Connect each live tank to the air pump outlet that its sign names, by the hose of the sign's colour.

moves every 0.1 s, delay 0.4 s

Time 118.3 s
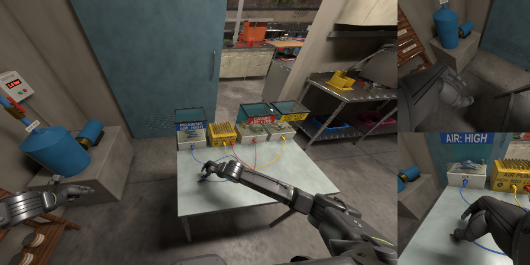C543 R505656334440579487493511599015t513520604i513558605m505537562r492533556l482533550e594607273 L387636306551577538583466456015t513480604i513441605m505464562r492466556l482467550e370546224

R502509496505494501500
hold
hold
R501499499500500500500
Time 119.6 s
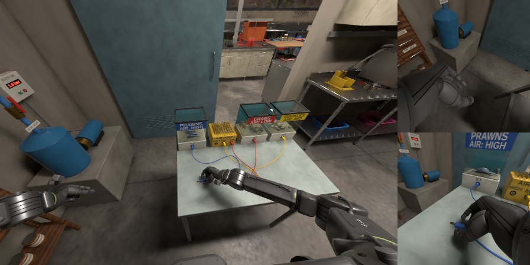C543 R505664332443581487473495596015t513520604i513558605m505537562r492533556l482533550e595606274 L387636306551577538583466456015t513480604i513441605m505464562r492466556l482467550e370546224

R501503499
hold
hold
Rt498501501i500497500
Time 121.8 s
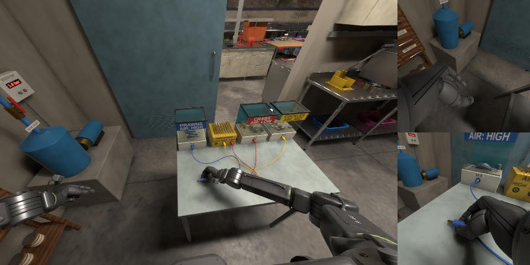C544 R505665334443581487477499597004t513526605i514548605m505537557r492533552l483533547e594607275 L387636306551577538583466456015t513480604i513441605m505464562r492466556l482467550e370546224

R512486517491521501500
R513489518492521501500r500501499l500501499
R513492519492521502500
R514494520493521502500
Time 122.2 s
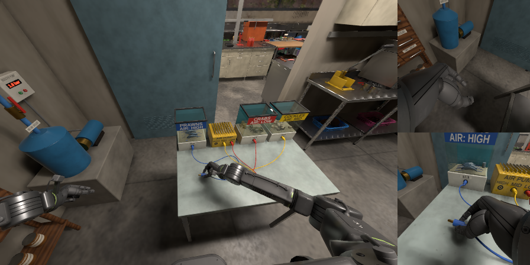C543 R507658338441580493500509600004t514526605i513549606m505537555r492534550l482533545e593609273 L387636306551577538583466456015t513480604i513441605m505464562r492466556l482467550e370546224

R514496520493521503500t501508498r500501500e491503506
R515497520493521503500
R515498520494522503500
R514499521494522504500
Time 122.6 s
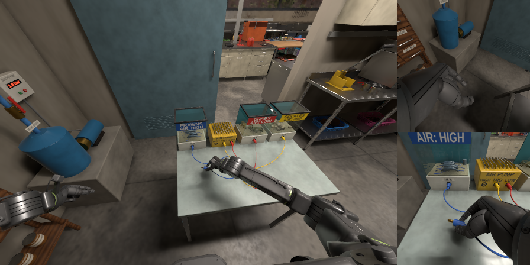C543 R512654345438579500525520595004t514526605i513549606m505537555r492535549l482534544e590610273 L387636306551577538583466456015t513480604i513441605m505464562r492466556l482467550e370546224

R514500521495522504500
R514500521495522504500
R515500520496522504500
R514501520496522504500t502508498
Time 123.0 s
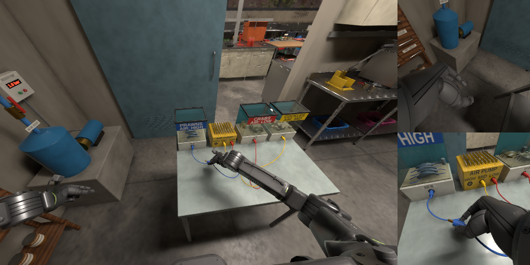C544 R516653353437577510548529583004t514526605i513549606m505537555r492535549l482534544e586611275 L387636306551577538583466456015t513480604i513441605m505464562r492466556l482467550e370546224

R515503520497522504500
R514504520497522505500t502509498i502491497
R514506519498522505500i501492497e484502509
R513508519498522505500t500510497i501490496m500501499r500500499
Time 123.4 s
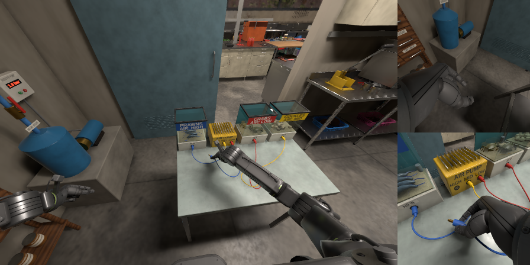C544 R521653361437574522566537566004t514526605i513549606m505537555r492536549l482534544e581613277 L387636306551577538583466456015t513480604i513441605m505464562r492466556l482467550e370546224

R513511518498522504500t500508497i501492497
R511513517499522504500
R508514517499522504500t500510497i501490497
R506512517500520503500t500512497i502489496
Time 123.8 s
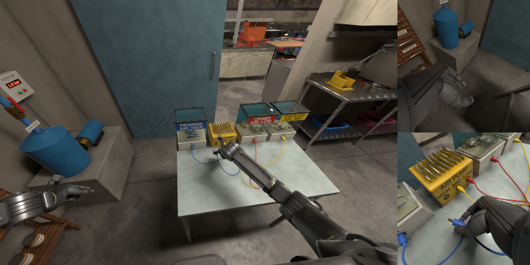C544 R526655369440572536578543545004t515526605i513549606m505537555r492536549l482534544e576614280 L387636306551577538583466456015t513480604i513441605m505464562r492466556l482467550e370546224

R503509517500515502500t500513496i502487495m500500499r500501499l500501499
R501506515500510501500t501514496i503486495
R500502510500506501500t501516495i503485494
R500500505t501514496i502487495
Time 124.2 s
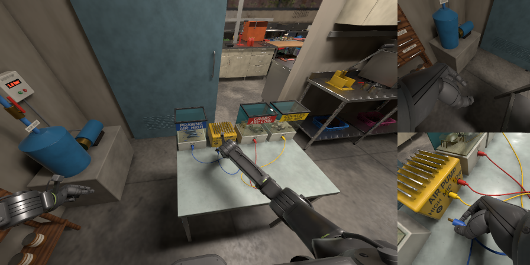C544 R530659376448570549585548522005t515526604i513549606m506538554r492535548l482534544e567615283 L387636306551577538583466456015t513480604i513441605m505464562r492466556l482467550e370546224

Rt501509498i500491497
R501499500t501507498i500492497
Ri501493498m500500501r500499501l500499501
hold
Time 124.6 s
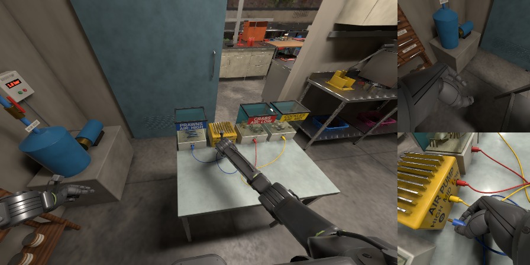C544 R530662381453569555586550511004t515526604i515548606m506538553r492536547l482535543e562613286 L387636306551577538583466456015t513480604i513441605m505464562r492466556l482467550e370546223

Rt500508498
hold
hold
R500499501499499500500
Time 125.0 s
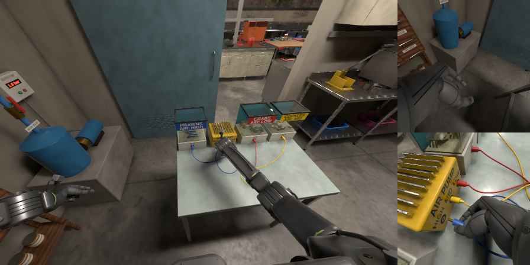C544 R530661381453569555586550511005t515526605i513549606m506538553r492536548l482535543e562613286 L387636306551577538583466456015t513480604i513441605m505464562r492466556l482467550e370546224

R499498503498498500500
R499497505497498499500
R499497505497498499500
R500498505
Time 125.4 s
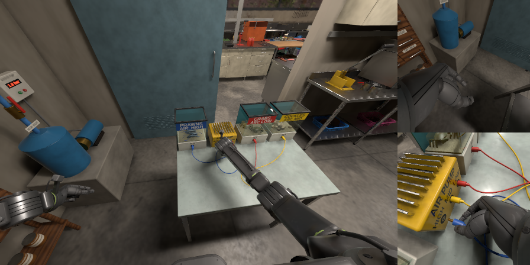C544 R530661381453569555586550511005t515526605i514549606m506538554r492535548l482534544e562613286 L387636306551577538583466456015t513480604i513441605m505464562r492466556l482467550e370546224

R500498504
R501499503
R501499503
hold
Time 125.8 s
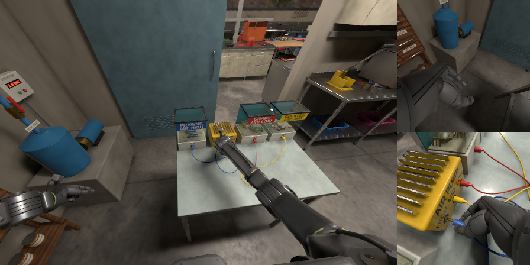C544 R529661383452571552586549511005t515526605i514549606m506538554r492535548l482534544e560611289 L387636306551577538583466456015t513480604i513441605m505464562r492466556l482467550e370546224

hold
hold
R501499501501498501500t501509498i501490496m500499501
R501500503502495501500t501512496i502486494
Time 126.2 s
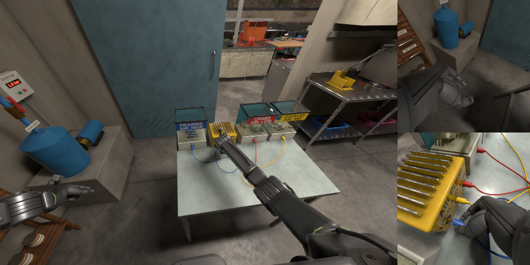C544 R529661385452571551586549511005t515526605i514549606m506538554r492535548l482534544e559610290 L387636306551577538583466456015t513480604i513441605m505464562r492466556l482467550e370546224

R501500505t501513496m500500499r499501499
R501500505t502516495i503484494l500501499
R500499505501499500500t503519493i504482492
R500499505t504522492i504479491
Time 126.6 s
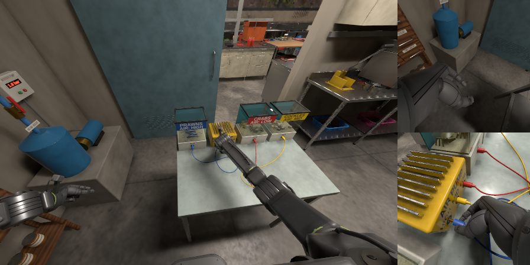C544 R529661385451571551586550513004t515526605i513549605m506537554r492535548l482534544e559610290 L387636306551577538583466456015t513480604i513441605m505464562r492466556l482467550e370546224

Rt505524490i505477488
Rt504526489i506474487
Rt504527488i506473486
hold
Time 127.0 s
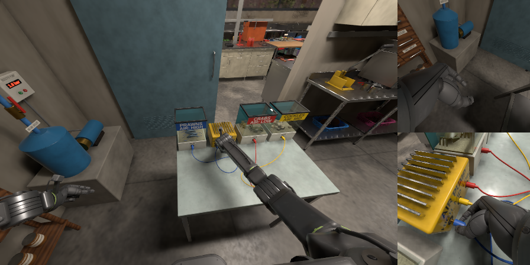C543 R529661387449570550585550516004t514527604i513548605m506538553r491536547l481535543e559610291 L387636306551577538583466456015t513480604i513441605m505464562r492466556l482467550e370546224

hold
R501500499t502514495i503486494
R501500497t500499500i500499500
Ri500501500
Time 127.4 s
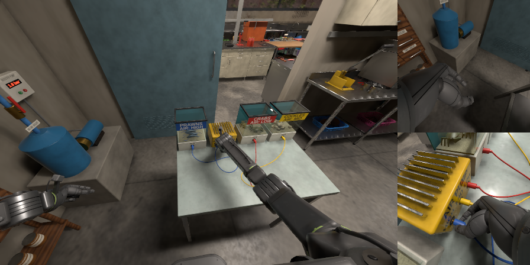C543 R529661387449570550585550517003t514527604i513548605m506538553r491536547l481535543e559609291 L387636306551577538583466456015t513480604i513441605m505464562r492466556l482467550e370546224

R501500497501501500500t500499500i499501500
R501500494506505501500t500499500i500502500
R501502490511510502500t500498500i500502500
R500503487515513503500t499497499i499503499e504516480
